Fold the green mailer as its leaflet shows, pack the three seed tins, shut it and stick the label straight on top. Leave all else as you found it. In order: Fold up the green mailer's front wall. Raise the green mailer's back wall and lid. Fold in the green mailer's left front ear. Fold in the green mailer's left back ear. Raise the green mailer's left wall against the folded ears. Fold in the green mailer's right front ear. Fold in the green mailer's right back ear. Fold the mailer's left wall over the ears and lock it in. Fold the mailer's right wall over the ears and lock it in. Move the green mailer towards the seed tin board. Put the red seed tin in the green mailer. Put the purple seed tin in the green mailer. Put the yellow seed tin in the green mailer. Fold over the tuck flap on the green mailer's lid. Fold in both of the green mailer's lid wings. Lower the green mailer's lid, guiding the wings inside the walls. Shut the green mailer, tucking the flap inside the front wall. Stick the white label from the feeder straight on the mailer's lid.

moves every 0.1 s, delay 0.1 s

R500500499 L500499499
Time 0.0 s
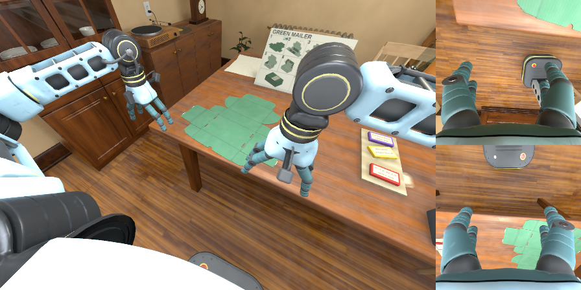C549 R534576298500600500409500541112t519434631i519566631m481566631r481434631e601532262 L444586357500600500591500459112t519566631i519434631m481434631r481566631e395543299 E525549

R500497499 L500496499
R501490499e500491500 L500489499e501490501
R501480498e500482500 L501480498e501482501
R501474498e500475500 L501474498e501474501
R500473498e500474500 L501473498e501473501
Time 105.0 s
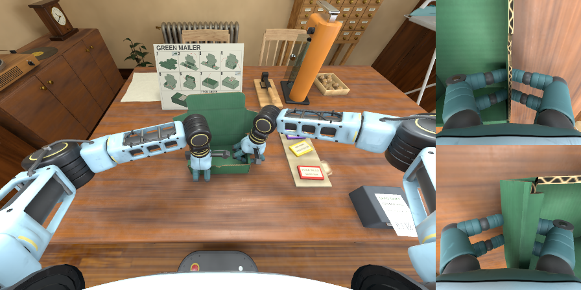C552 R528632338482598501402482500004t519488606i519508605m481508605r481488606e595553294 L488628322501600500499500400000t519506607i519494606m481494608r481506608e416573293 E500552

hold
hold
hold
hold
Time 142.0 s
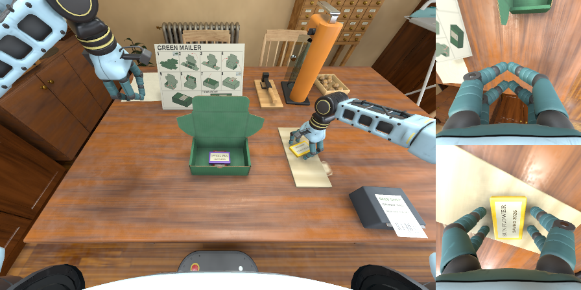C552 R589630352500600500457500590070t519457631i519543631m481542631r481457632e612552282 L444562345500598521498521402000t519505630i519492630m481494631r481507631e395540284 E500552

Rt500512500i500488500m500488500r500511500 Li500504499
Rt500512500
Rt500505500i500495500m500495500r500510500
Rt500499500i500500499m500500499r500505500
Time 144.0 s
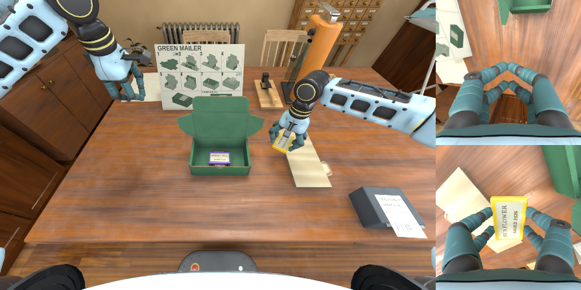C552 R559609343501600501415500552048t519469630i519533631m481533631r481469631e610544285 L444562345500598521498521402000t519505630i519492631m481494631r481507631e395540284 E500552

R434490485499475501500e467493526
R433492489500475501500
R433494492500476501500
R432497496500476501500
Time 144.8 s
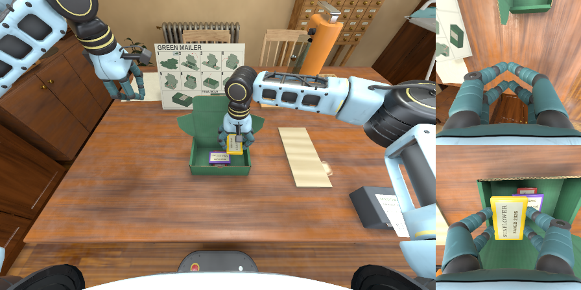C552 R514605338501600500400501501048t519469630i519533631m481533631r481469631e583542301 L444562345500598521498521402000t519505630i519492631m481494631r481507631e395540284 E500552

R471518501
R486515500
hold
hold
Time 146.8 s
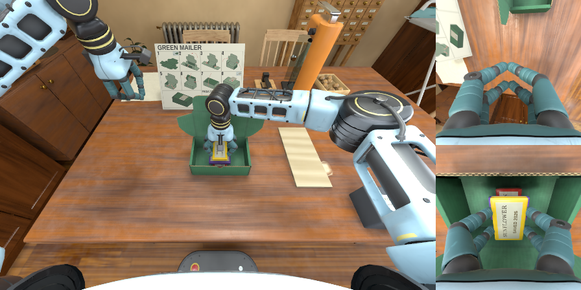C552 R504619340501600500400501500048t519469630i519533631m481533631r481469631e570549304 L444561345500598521498521402000t519505630i519492631m481494630r481507631e395540284 E500552

R501513499t500508499i500487498m500487498r500512498
Rt500499500i500501500m500501500r500499500
R500501499t500497500i500503500m500503500r500497500
Rt500495500i500505500m500505500r500495500
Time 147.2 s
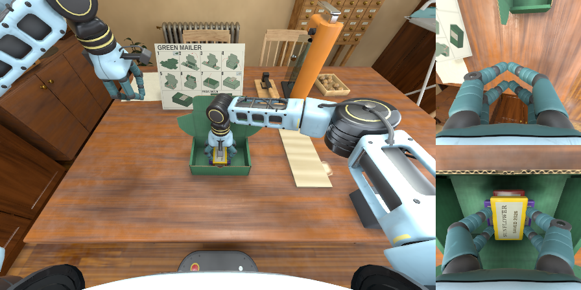C552 R504625340501600500400501500051t519468630i519535631m481534631r481467631e569552304 L444561345500598521498521402000t519505630i519492631m481494630r481507631e395540284 E500552

Rt500489500i500511500m500510500r500488500
Rt500490501i500509500
R501499499t500494501i500505500r500493500
Rm500502500r500498500
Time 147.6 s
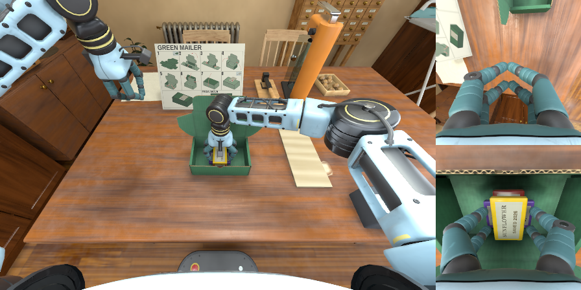C552 R504625340500600500400500500069t519458631i519543631m481542631r481458631e569552304 L444561345500598521498521402000t519505630i519492631m481494630r481507631e395540284 E500552

Ri500499500
Rm500499500
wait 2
R501495499
R501490499e501494500
R501485499e501489500
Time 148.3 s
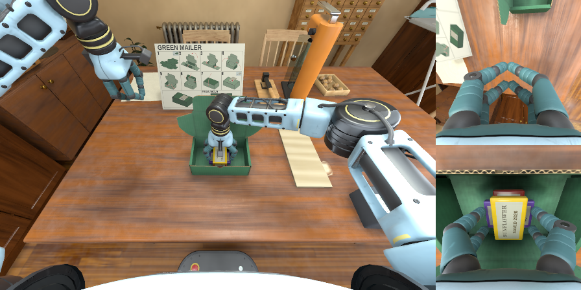C552 R504625340501600500400501500071t519457631i519544631m481544631r481456631e569552304 L444561345500598521498521402000t519505630i519492631m481494630r481507631e395540284 E500552

R501482499e501489500
R501478499
R501476499t500505500i500495500m500495500r500505500 L503500499
R504473498 L514499502
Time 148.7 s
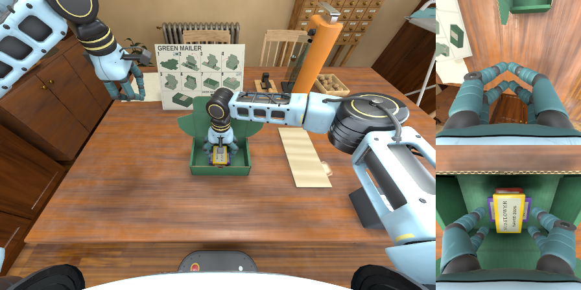C552 R504620340500600500400500500071t519457631i519544631m481544631r481456631e570549304 L444562345500598521498521402000t519505630i519492631m481494630r481507631e395540284 E500552

R507472498i500495500m500495500 L528498506m500504498
R512471498498502502500t500505500i500495500m500495500r500505500 L545497510e530490523
R516474498496506505500t500505500i500495500m500495500r500505500 L558497513500499500500i500504498r500496498e539485526
R522478497492510508500t500505500i500495500m500495500r500505500 L566497514e547484527
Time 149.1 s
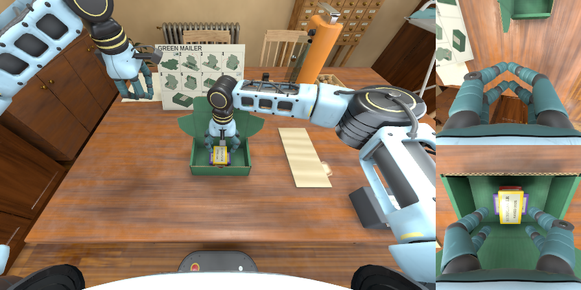C552 R506610340500600500400500500061t519462631i519539631m481539631r481461631e573545304 L451562347500598521498521402000t519505630i519492631m481494630r481507631e401539288 E500552

R527483497490514510500t500505500i500495500m500495500r500505500 L569497515e553486526
R530489496489516511500t500505500i500495500m500495500r500505500 L570497515
R532494496488517511500t500505500i500495500m500495500r500505500 L570498515501499500500
R533497496488517512500t500505500i500495500m500495500r500505500 L569500513
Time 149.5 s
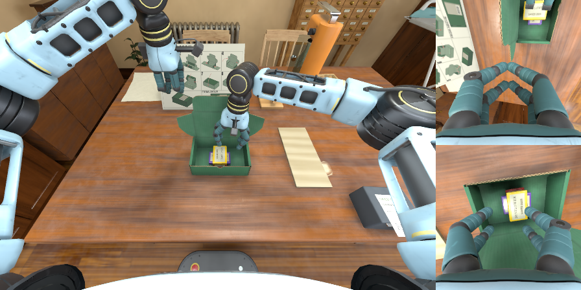C552 R513603339489599491402490515049t519468631i519533631m481533631r481466631e583545301 L473561353500598520499520402000t519505630i519492630m481494630r481507630e417533297 E500552

R533499496488516512500t500505500i500495500m500495500r500505500e534509485 L566502512
R533500496488516512500t500505500i500495500m500495500r500505500e532508483 L558504508i500503499
R532501496488516512500t500506500i500495500m500495500r500506500 L546506505m500503499r500497499
R532501496488517511500t500506500i500495500m500495500r500506500 L528505501
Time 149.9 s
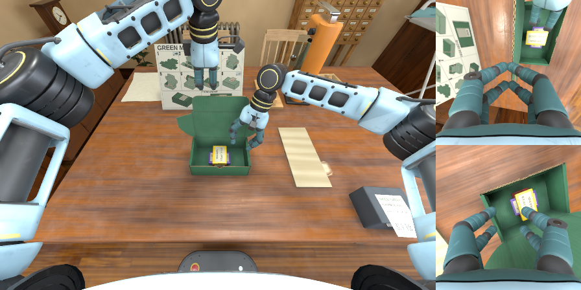C552 R524603338472594481409480536037t519474631i519528631m481528631r481472631e595548296 L496561358499598520500520402000t519505630i519492630m481494630r481507630e439531302 E500552

R532501497488517511500t500506500i500495500m500495500r500506500 L512503500501499499500
R532500498488517511500t500506500i500495500m500495500r500506500
R531500499488516512500t500506500i500495500m500495500r500506500
R531499500488516512500t500506500i500495500m500495500r500506500
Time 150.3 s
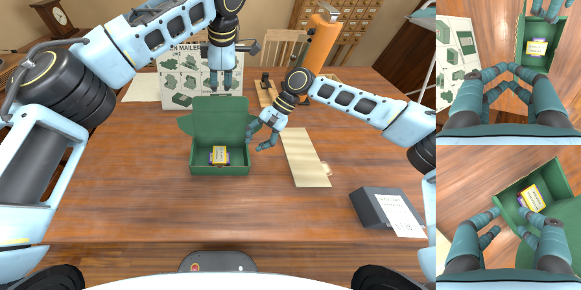C552 R535603337455586475421475557024t519482631i519522631m481522631r481479631e605552289 L503563359499598521501521402000t519505630i519492630m481494630r481507630e445531302 E500552

R532499501488517512500t500506500i500495500m500495500r500506500
R531497504489517511500t500506500i500495500m500495500r500506500
R530496506489517511500t500506500i500495500m500495500r500506500
R528496510489516511500t500506500i500495500m500495500r500506500
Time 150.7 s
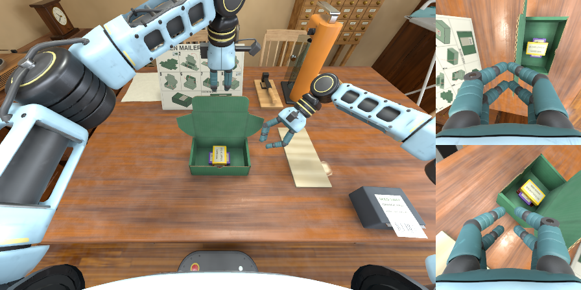C552 R545603338438574474438475575011t519489631i519516631m481517631r481485631e611555282 L503563359500598521501521402000t519505630i519492630m481494630r481507630e445531302 E500552

R526496513488516512500t500505500i500495500m500495500r500506500e502504496
R521496518488516512500i500495500m500495500r500506500
R515496522488517512500i500495500m500495500r500506500
R507497524489517511500i500495500m500495500 Lr500496499
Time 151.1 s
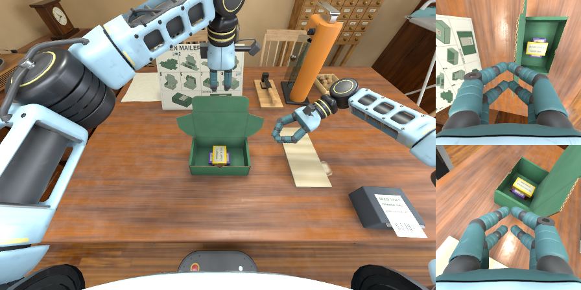C552 R555601343424561478458479588000t519495631i519511631m481511631r481492631e613557280 L503563359500598521501521402000t519505630i519492630m481494630r481507630e445531302 E500552

R501498524489517511500i500495500m500495500
R496498521489517511500t500503498i500497498m500497498r500504498e490517507
R494499518489517512500t500504498i500495498m500495498r500506497e492521502 Lm500504498
R494500514488517512500e494524499
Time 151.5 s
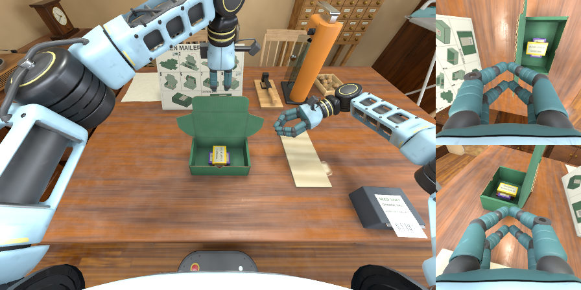C552 R556600352413548487478488597000t519495632i519508632m481508632r481494632e610560283 L503563359500598521501521402000t519505630i519492630m481494631r481507631e445531302 E500552

R495500511489516511500i500494498m500494498r500506498e496524495
R496500506492512508500r500506498e499516495
R497500502e499509497
Rr500506497
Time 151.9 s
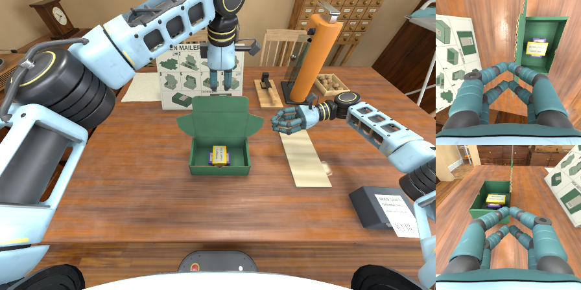C552 R554600356406535498497499600000t519496631i519508631m481508631r481495632e609568282 L503563359500598521501521402000t519505630i519492630m481494630r481507631e445531302 E500552

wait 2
R499499499i500495497m500495497r500505497
hold
Ri500496498 L499503497
Rm500496498 L499510494500501500500
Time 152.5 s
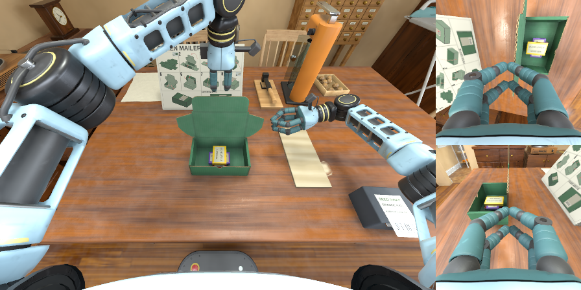C552 R554600357406534500500500600000t519496631i519508631m481508631r481495631e609568281 L503563359500598521501521402000t519505630i519492630m481494630r481507631e445531302 E500552

L499514493
Rt500503498r500504498 L499514495
L498511494
Rt500502499 L499508490m500503499
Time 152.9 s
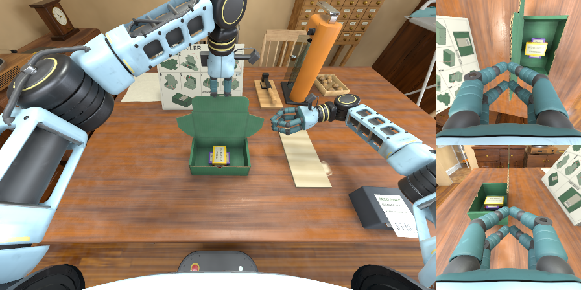C552 R554600357406534500500500600000t519496631i519508631m481508631r481495631e609568281 L503567357500598521500521402000t519505630i519492630m481494630r481507631e443534303 E500552

Rt500502499 L499506483503500500500
Ri500496498 L499507476509500500500t500494499i500507497m500507497r500493497e477502499
L498511472514500499500t500495499m500508497
L498516471516500499500i500506498
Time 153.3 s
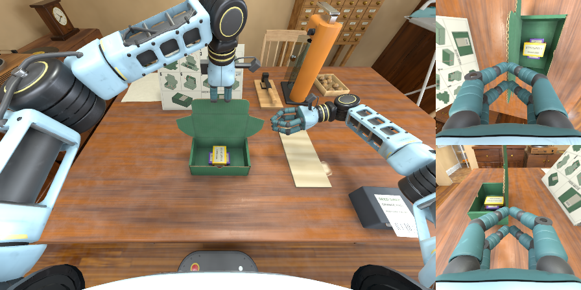C552 R554600357406534500500500600000t519495631i519508631m481508631r481495631e609568281 L503569352500596527500527404000t519503630i519493630m481494630r481505630e439535303 E500552

Rm500496498 L498523473516500500500
L499530477516500500500t500495498
L499537483516500500500i500507498
L499537488516500499500
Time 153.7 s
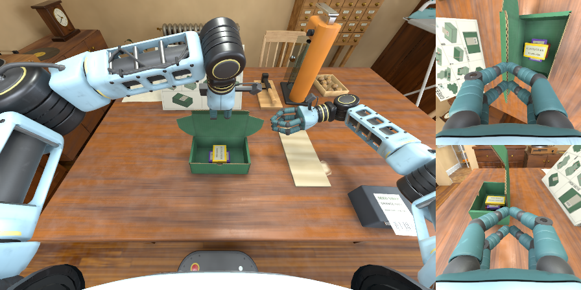C552 R554600357406534500499500600000t519495631i519508631m481508631r481495631e608569283 L503575344500588547500547412000t519503630i519493630m481494630r481506630e430536303 E500552

Rt500502499 L498533490516500499500r500493497
L499532492517500500500
L499532498518500500500e499510501
Rm500497499 L499532504519500500500
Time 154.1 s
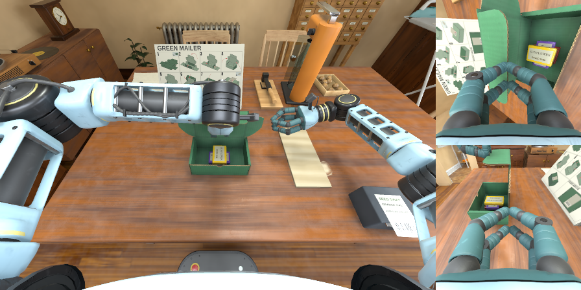C552 R554600357406534500500500600000t519495631i519508631m481508630r481495631e609568282 L503586341500577564500564423000t519502630i519494630m481494630r481506630e427541302 E500552

Rr500503498 L499529507518500499500m500508497
L499525509517500499500i500509496m500509496r500492496
Ri500497498 L499518508513500499500t500495497i500511495m500511495r500490495
Lt500493497i500513494m500512495r500489495
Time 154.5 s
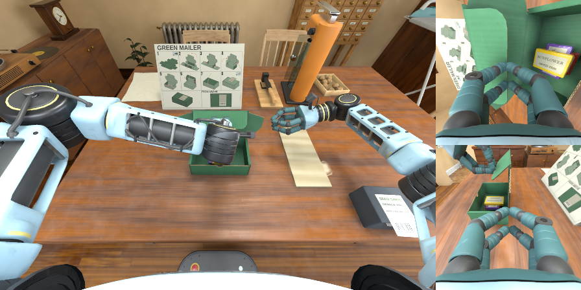C552 R554600357406534500500500600000t519495631i519508631m481508631r481495630e609568281 L503594343500562578500578438000t519503630i519492631m481494630r481506630e428544302 E500552

L499502499501500500500t500492496i500514493m500513494r500488494
Ri500497499 L499495492495500501500m500512494
L499489486490500501500
L499483480485500501500t500498499i500506498m500504498r500496498
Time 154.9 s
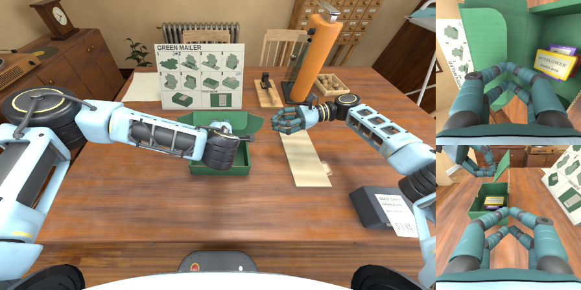C552 R554600357406534500500500600000t519495631i519509630m481508631r481495630e609568281 L503595343500562579500579438000t519503630i519492631m481495630r481506630e428546303 E500552

L495480479483501497500t500499499i500505498m500503498r500497498
L489478480484504490500i500504498
L479479483486506485500e450498483
L470480485488508481500r500497499e437501473
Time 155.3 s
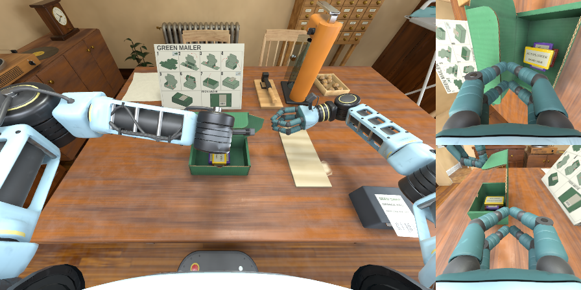C552 R554600357406534499500500600000t519495631i519509630m481508631r481495630e608568281 L501589336506575566502566425000t519504630i519492631m481494630r481507630e423544301 E500552

L462482489489508481500t500498499
L456486492488508480500m500503499
L452491497488508481500
L450495501488508480500
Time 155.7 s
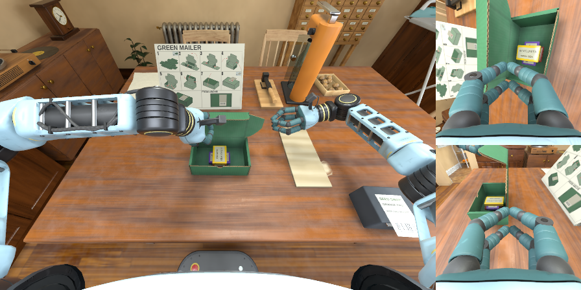C552 R554600357406534500500500600000t519495631i519509630m481508631r481495630e609568281 L490583332529579554508554416000t519504630i519492631m481494630r481507631e402545290 E500552

L450499504489507480500
Rm500496498 L450502507489507480500
L451505510489507481500
Ri500496499 L453507513489507481500
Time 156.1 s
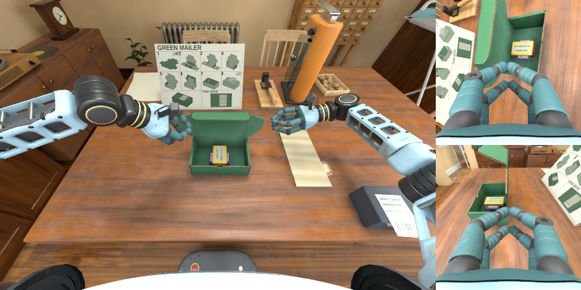C552 R554600357406534500500500600000t519495631i519509630m481508630r481495630e609568281 L473583333552576539511540409000t519504630i519492631m481494630r481507630e384549270 E500552

L456511517489507481500i500504498
Rm500497499 L460515522490508480500
L466519526490508480500t500499499
L473522530490508480500e511516521
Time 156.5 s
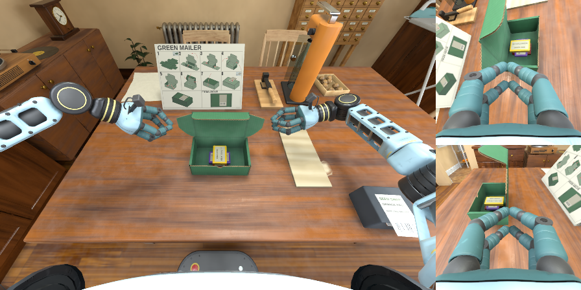C552 R554600357406534500500500600000t519495631i519508631m481508630r481495630e609568282 L459587339571566525511525404000t519504630i519491631m481494630r481507630e379552260 E500552

L482524532490507481500e518519532
L490525532489507481500e525522539
L496524529489507481500
L499520524490507481500m500504499
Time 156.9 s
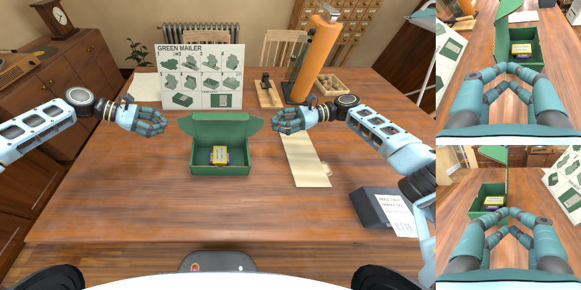C552 R554600357406534500500500600000t519495631i519508631m481508630r481495630e609568281 L453596350587549510505510401000t519505630i519492631m481494630r481507630e384558269 E500552

L500515517492506485500e533528531
L501508508495503491500e521518518
L501503502m500504498
Lr500496498
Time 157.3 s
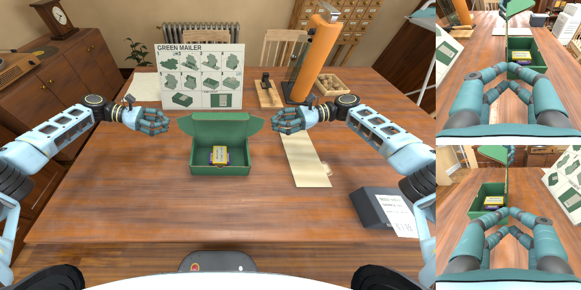C552 R554600357406534500500500600000t519495631i519508631m481508630r481495630e609568281 L453600355594534500500500400000t519505630i519492631m481494631r481507631e394567279 E500552

L500499499500500500500
hold
hold
hold
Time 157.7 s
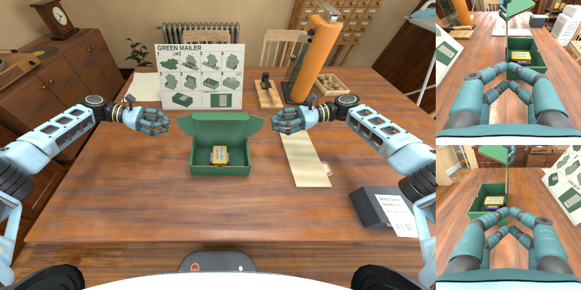C552 R554600357406534500500500600000t519495631i519508631m481508630r481495630e609568281 L453600355594534500500500400000t519505630i519492631m481494630r481507630e395567280 E500552

R495499498 L505499500
R490499497 L510499501m500503499
R486499497 L514499502e507506504
R486500497500501500500 L514500502e507507504
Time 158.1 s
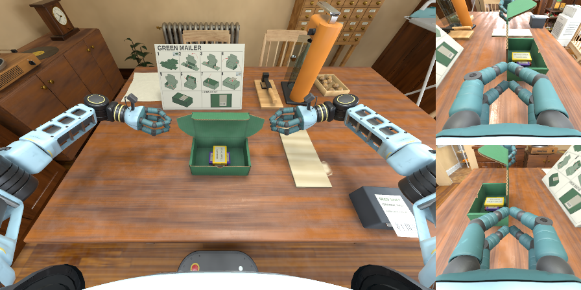C552 R552600357406534499500500600000t519495631i519508631m481508630r481495630e609568281 L455600356594534500500500400000t519505630i519492631m481494630r481507630e395568280 E500552

R486500497 L514500500e506507503
R487500497 L513499498r500497499
R489499493 L510499493
R491499488 L508499487
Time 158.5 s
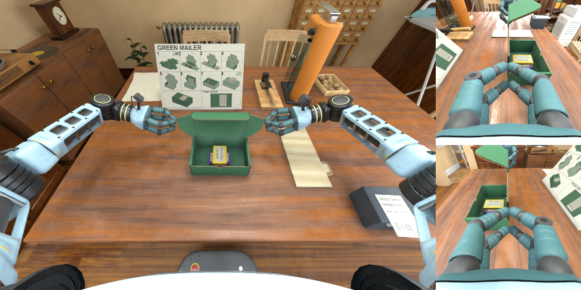C552 R547600356406534500500500600000t519495631i519508631m481508630r481495630e610569280 L459600356594534500500500400000t519505630i519492631m481494631r481507630e397569281 E500552

R492499481501503500500 L507500480500497500500
R490499476501506500500t500505498i500494497m500493497r500508497 L509499476501494500500t500497500
R485498473500508500500 L514499473500492500500t500494499i500505498m500507497r500493497
R480498473500508500500m500492497r500508497 L519498472500492500500t500494498
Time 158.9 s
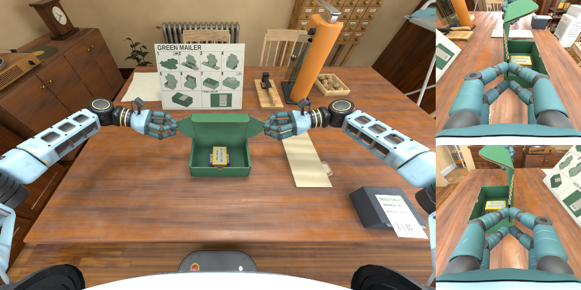C552 R545600350406535505505500600000t518497630i519507630m481508630r481495630e614569275 L461600350594534504504500400000t518504630i519493629m481494631r481507630e392570275 E500552

R477499476500509500500t500505499i500494498r500508497 L523499475500491500500i500506498
R476500480500510500500i500494498 L524500479500490500500t500495498m500507497r500493497
R475500483500509500500t500503499m500493497r500507497 L525500483500491499500
R476500487500507500500t500505498i500493498m500491497r500509496e504495495 L524499487500493499500
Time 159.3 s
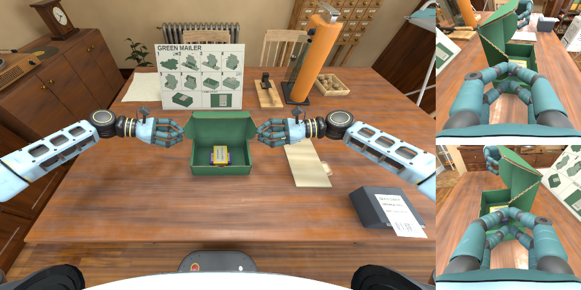C552 R538600343407535515516500599000t518497631i519507630m481508630r481496631e620567267 L469600343593534515516500401000t518503630i519493630m481495630r481507630e386568267 E500552

R482499492i500492497 L518499493i500507498r500492497
R492499497t500506497i500490496m500489496r500511495 Li500509496m500509496r500491496
R507500499500497500500i500488495m500488495r500512495 L493500500500503501500t500494497i500511496m500510496r500489496
R521500501500493500500t500507496r500512494 L480500501500507501500i500511495m500510495r500489495
